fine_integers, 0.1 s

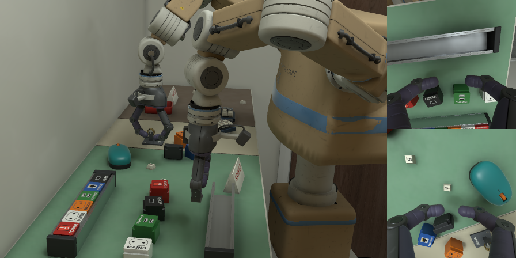R 427 -80 928, 0 -1 -100, 79 -61 0, 20, tips 0 -19 130, 0 18 130. L 337 279 948, 0 0 -100, 27 96 0, 39, tips 0 29 130, 0 -27 131. Base. Camera 445 1094 1355, -10 -94 -32, -99 10 4
42741,-7959,92816,28139,13821,-69,2034,0,-1895,12988,0,1799,13039,33702,27872,94755,4200,31106,-54,3939,0,2855,13011,0,-2744,13067,0,0,0

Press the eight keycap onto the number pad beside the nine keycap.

42854,-8023,92762,28156,13821,-60,2056,0,-1895,12977,0,1813,13026,33797,27814,94726,4207,31124,-29,3905,0,2848,13011,0,-2742,13046,-163,738,185
